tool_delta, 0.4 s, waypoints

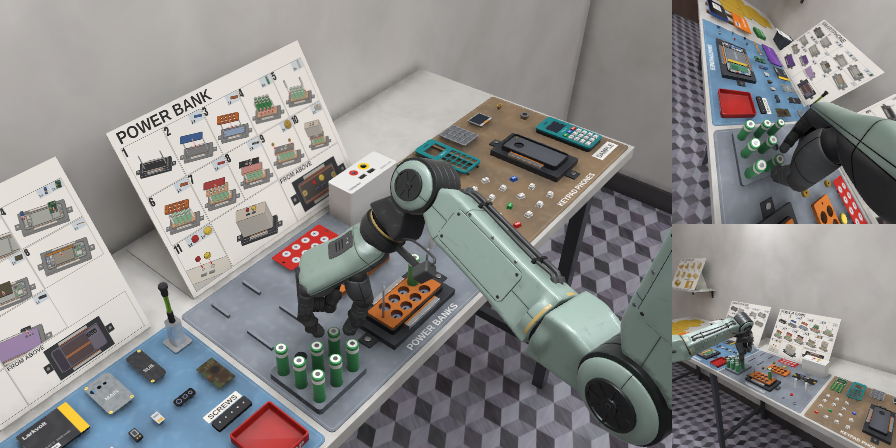R -26 770 703, -1 100 0, -100 -1 -4, 13, tips 19 34 149, 20 78 150, 8 53 90, -13 48 80. Base. Camera 1665, -2 64 77, 100 3 0

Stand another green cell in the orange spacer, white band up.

R500500504500500500496t500503500i500496500m500500500r500500500
